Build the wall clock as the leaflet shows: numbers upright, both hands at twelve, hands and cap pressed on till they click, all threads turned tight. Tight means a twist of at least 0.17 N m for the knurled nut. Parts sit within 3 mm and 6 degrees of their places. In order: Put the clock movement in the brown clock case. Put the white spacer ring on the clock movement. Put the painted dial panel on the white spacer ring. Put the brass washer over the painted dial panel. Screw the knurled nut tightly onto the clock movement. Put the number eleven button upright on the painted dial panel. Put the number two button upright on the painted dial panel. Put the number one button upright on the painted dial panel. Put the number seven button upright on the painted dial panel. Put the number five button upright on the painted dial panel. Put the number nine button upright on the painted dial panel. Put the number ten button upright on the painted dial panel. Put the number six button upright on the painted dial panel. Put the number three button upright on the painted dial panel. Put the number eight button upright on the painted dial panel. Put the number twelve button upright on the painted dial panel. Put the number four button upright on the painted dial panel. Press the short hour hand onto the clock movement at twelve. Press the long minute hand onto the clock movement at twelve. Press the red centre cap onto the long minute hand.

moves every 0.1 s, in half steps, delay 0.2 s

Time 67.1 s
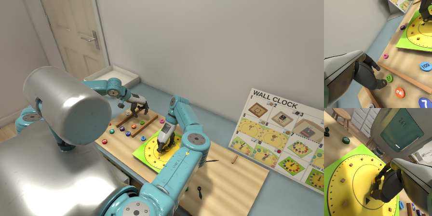C539 R500690409500600500430500429009t518529607i518563608m507544563e523634361 L467681462500600500410500456021t515478624i515428626m506456574e372633446

R500502500
R500504500
hold
R500502500
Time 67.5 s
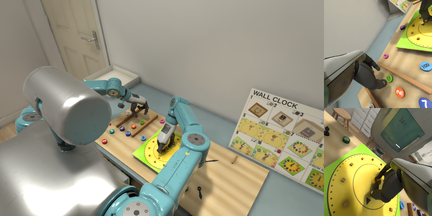C539 R500691409500600500430500429009t518529607i518563608m507544563e523634361 L467681462500600500410500456021t515478624i515428626m506456574e372633446

R500502500
R500504500
hold
Rt500509496i502488494m500501499
R500502500
R500500500
hold
R502498499
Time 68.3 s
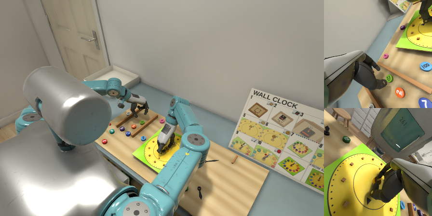C539 R500691409500600500430500429010t517529607i518563608m507545562e523634361 L467681462500600500410500456021t515478624i515428626m506456574e372633446

R499496498
hold
R497498500
R500502500
R500504500
